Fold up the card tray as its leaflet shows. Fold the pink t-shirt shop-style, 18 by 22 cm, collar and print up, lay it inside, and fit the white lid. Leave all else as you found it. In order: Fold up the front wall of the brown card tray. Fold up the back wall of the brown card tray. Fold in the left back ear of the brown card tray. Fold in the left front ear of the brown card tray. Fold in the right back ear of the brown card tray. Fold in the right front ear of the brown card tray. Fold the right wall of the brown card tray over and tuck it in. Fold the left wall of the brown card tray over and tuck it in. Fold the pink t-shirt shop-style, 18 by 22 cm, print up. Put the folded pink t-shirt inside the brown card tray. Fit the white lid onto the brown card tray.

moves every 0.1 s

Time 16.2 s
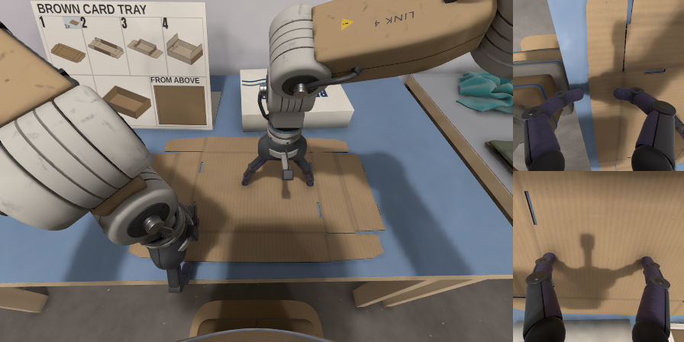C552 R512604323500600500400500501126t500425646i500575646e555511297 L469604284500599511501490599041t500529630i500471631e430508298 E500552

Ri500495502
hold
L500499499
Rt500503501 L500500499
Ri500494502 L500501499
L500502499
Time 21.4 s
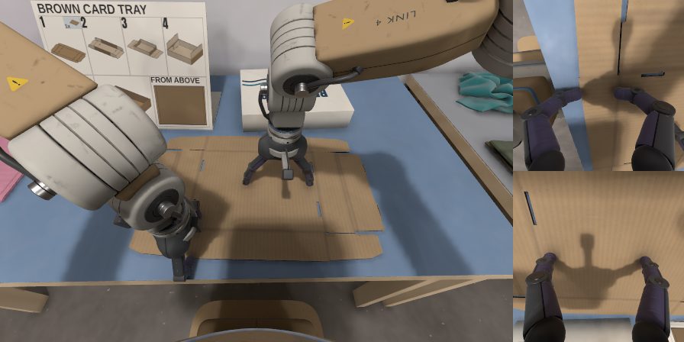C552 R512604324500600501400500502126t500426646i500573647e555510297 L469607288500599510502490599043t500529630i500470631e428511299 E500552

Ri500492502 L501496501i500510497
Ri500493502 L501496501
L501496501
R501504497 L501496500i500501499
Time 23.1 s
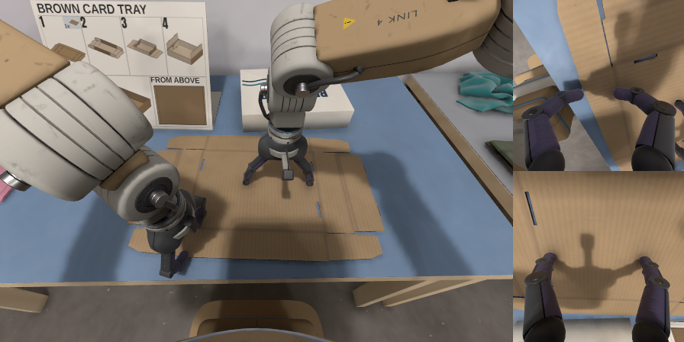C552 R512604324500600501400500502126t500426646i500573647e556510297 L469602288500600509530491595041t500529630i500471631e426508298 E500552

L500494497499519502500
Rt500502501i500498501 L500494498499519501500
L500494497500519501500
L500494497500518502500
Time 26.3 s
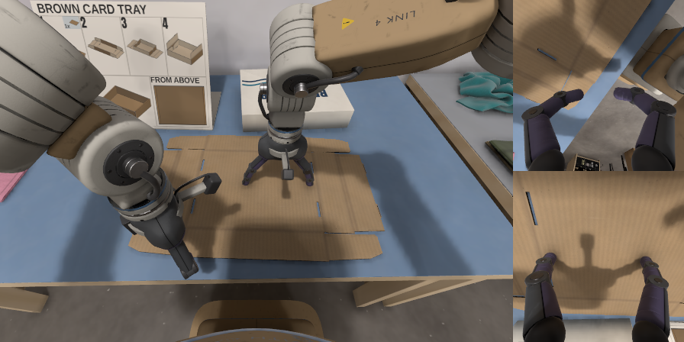C552 R512604324500600500400500502126t500426646i500574647e555510297 L468591282500600500552500415041t500529630i500471631e421500294 E500552

L501499497500518500500
Rt500504502 L500499497500518500500
L500499497500519500500
Rt500503501 L500499497500519500500
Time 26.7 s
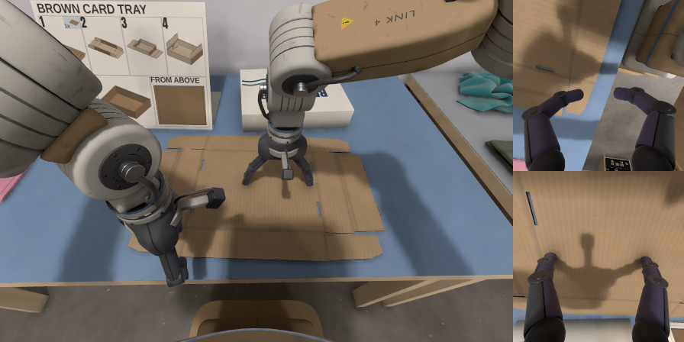C552 R512604324500600500400500502126t500427647i500574647e555510297 L468591281500600500526500403041t500529630i500471631e421500293 E500552

L501499497500519500500
Rt500502501 L501499497500518500500
L500499497500515500500
Rt500502500i500500499 L500499498500510500500
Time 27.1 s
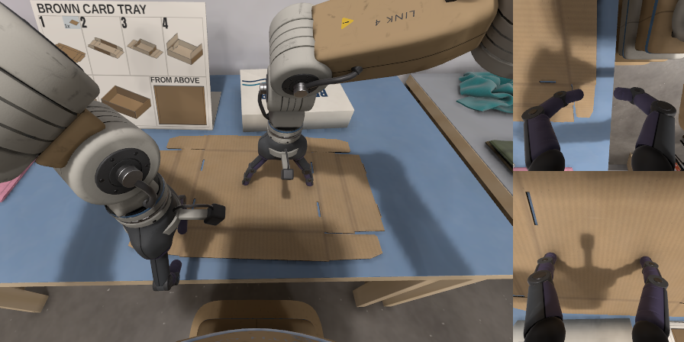C552 R512604324500600500400500502126t500426647i500574647e555510297 L469591281500600500502500400041t500529630i500471631e421500294 E500552

Rt500501500 L500499499500505500500
hold
hold
hold
Ri500500501 Lt500488504i500502505
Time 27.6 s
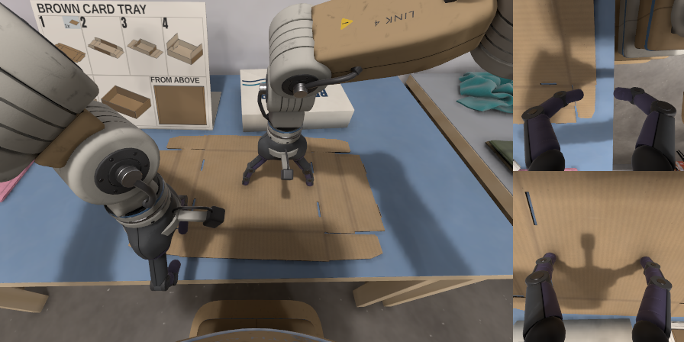C552 R512604324500600500400500502126t500426646i500574646e555510297 L468591281500600500499500400040t500529630i500471631e421500294 E500552

Lt500472511i500508516
Lt500455509i500511522
Lt500447497i500517517
Rt500502501 Lt500459490
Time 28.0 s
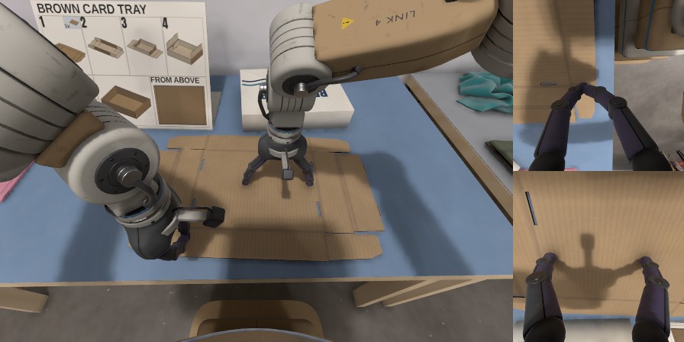C552 R512604324500600500400500502126t500426646i500574647e555510297 L468591281500600500499500400000t500481643i500473656e421500294 E500552

Li500512502
Lt500486490i500515500
Lt500494494i500518497
Lt500504498i500531483
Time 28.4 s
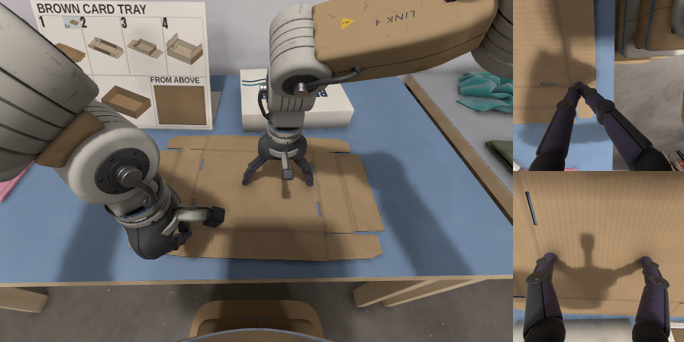C552 R512604324500600500400500502126t500426646i500574647e555510297 L468591281500600500499500400000t500478643i500470657e421500294 E500552

Lt500515501i500526466
Lt500523504i500518458
Lt500516502i500513461
Lt500507500i500508476
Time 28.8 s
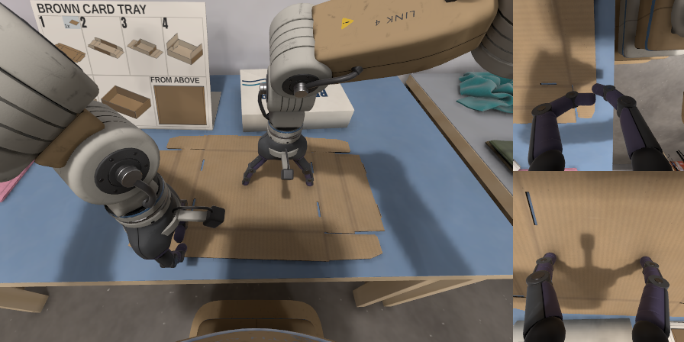C552 R512604324500600500400500502126t500426646i500574647e555510297 L468591281500600500499500400000t500498645i500489615e421500294 E500552

Lt500504500
Li500499497
Lt500503502i500500496 B499500500
Li500501496 B491500500
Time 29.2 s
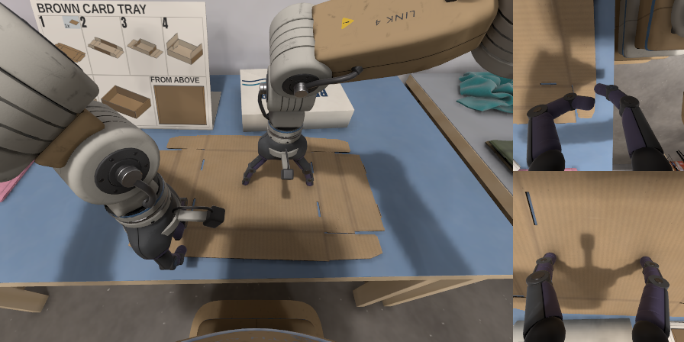C552 R512604324500600501400500502126t500426646i500574647e555510297 L468591281500600500499500400000t500501645i500487610e421500294 E500552

B477500500
Lt500499500 B468500500
Rt500503501 B468500500
Ri500496501 Lt500499501i500501499 B479500500
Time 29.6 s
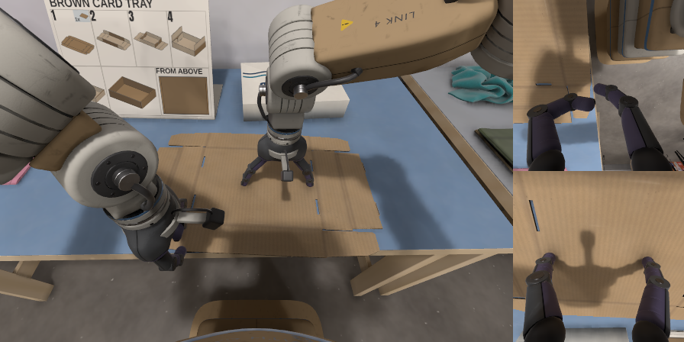C552 R512604324500600501400500501126t500425646i500577646e555511299 L468591281500600501499501400000t500501646i500488609e421500296 E500552

hold
Ri500496501
Ri500495502
hold
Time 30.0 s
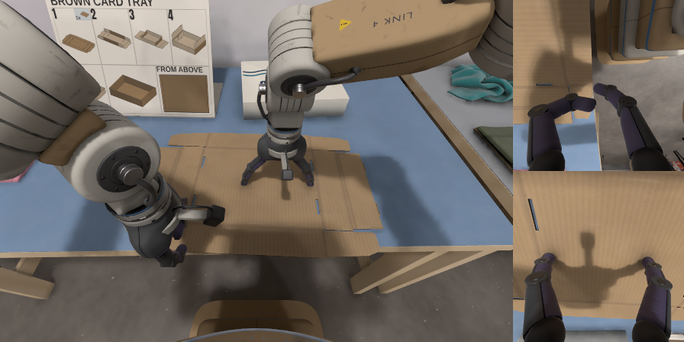C552 R512604323500600500400500501126t500424645i500576645e555511297 L468591281501600500500500400000t500500647i500488608e421500294 E500552

Rt500504502i500494503 L501498497
hold
Rt500505502i500493503
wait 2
R501500499i500492503
R501503498t500505502
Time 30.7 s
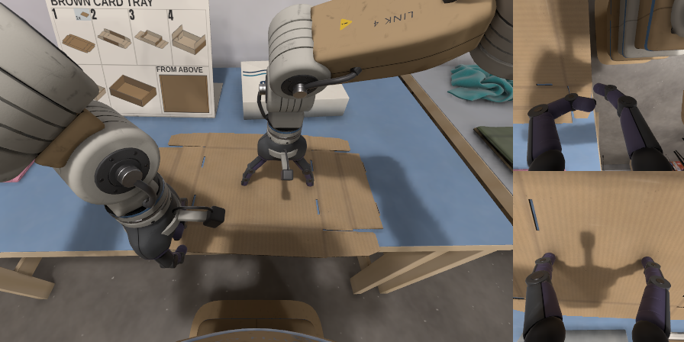C552 R512604323500600500400500501126t500425646i500575646e555510297 L469591281500600500499500400000t500500647i500488608e421500294 E500552

R500505497500499500500i500492503
R501506495500498500500
R501506493500498500500
R501506492499498500500i500492503
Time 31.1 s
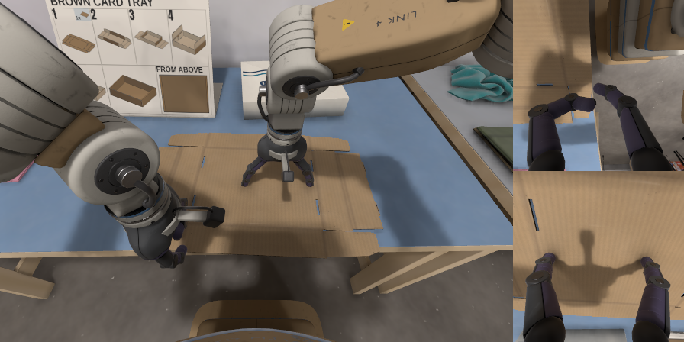C552 R512604323500600501400500500126t500425646i500575646e556510297 L469591281500600500499500400000t500500647i500488608e421500294 E500552

R501506492499497500500
R501506491
R501507491499498500500
R501507492499498500500i500492503
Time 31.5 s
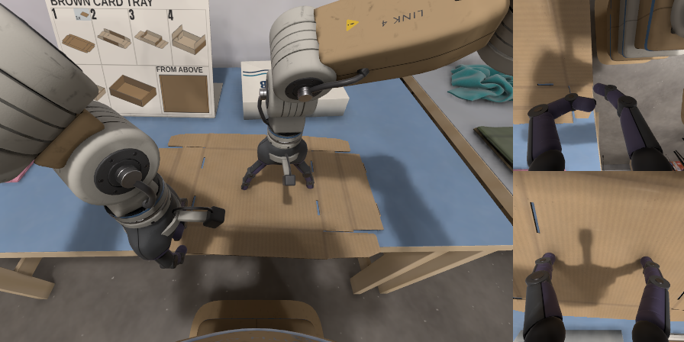C552 R512604321500600501400500497126t500425646i500574646e556510297 L469591281500600500499500400000t500500647i500488608e421500294 E500552

R501507491499497499500
R501506491t500506502
R501506491499497500500
R501507492i500491503
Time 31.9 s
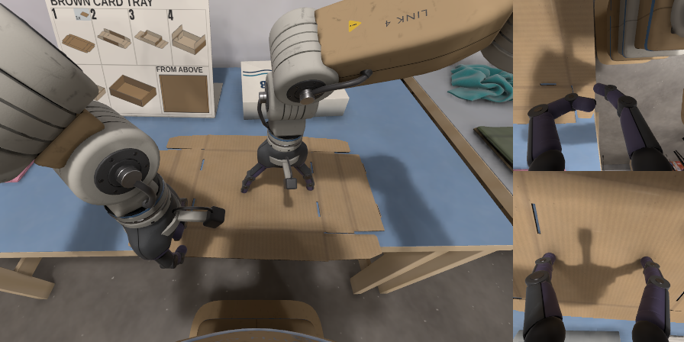C552 R512604319500600501400500495126t500425646i500575646e557509297 L469591281500600500499500400000t500500647i500488608e421500293 E500552

hold
hold
hold
Rt500506503i500491504 L502502498
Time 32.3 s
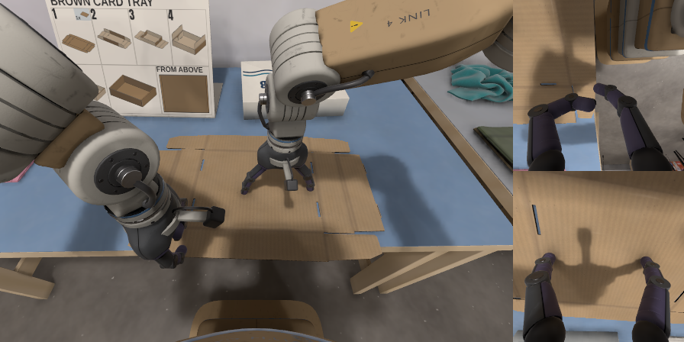C552 R512604319500600501400500494126t500425646i500574646e557509297 L469591281501600500499500400000t500500647i500488608e421500293 E500552

L503506497500501500500
Rt500507503 L505510496
L506513496500501500500
Ri500491503 L507514496500502500500
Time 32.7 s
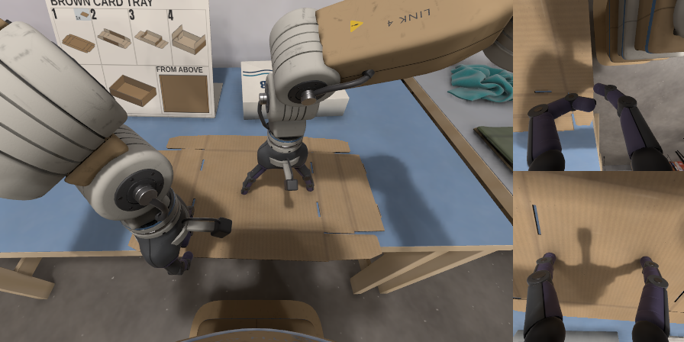C552 R512604319500600501400500494126t500425646i500574647e557509297 L471597279500600500498500400000t500500647i500488608e425503296 E500552

Rt500506502 L506514496
L504515496500501500500
L502516498
L501515499
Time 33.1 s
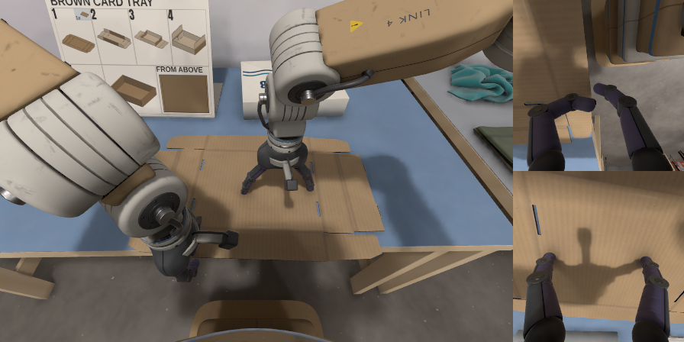C552 R511604319500600501400500494126t500425646i500574647e557509297 L472604278500600499496499400000t500500647i500489608e429509298 E500552

L501514500
L501512503
L501508506
L500504508
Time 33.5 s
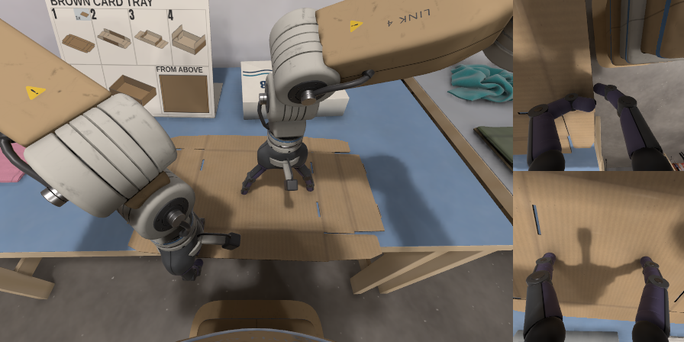C552 R511604319500600501400500494126t500425646i500574647e557509297 L472609281500600499496499400000t500500647i500489608e430514300 E500552

Rt500505502 L500501507
L501499504
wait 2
L500499499
hold
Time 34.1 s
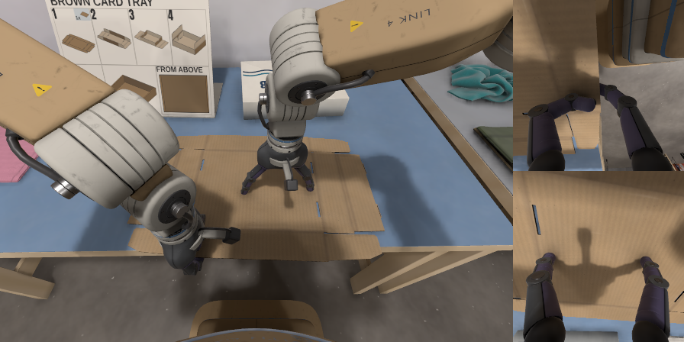C552 R511604319500600501400500494126t500425646i500574647e557509297 L472609282500600500496500400000t500500647i500489608e429514300 E500552

L500497499
Ri500490502 L500496500501500501500
L501494500
L501493500t500499499
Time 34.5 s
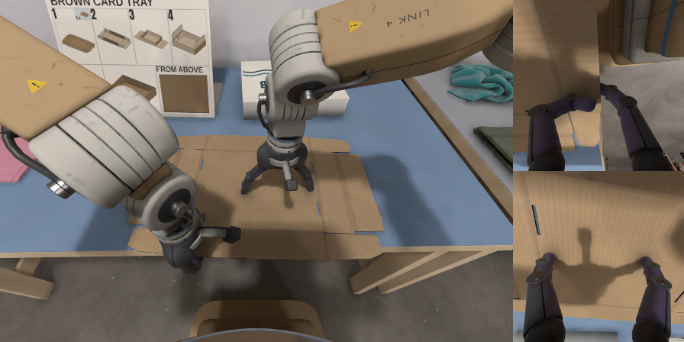C552 R511604319500600501400500494126t500425646i500574646e557509297 L472608283499600500496500400000t500501647i500489608e429513300 E500552

R502506496 L501492500
Ri500491504 L501491500
R502507496 L500491501t500497498
Ri500490504 L500492502t500496498
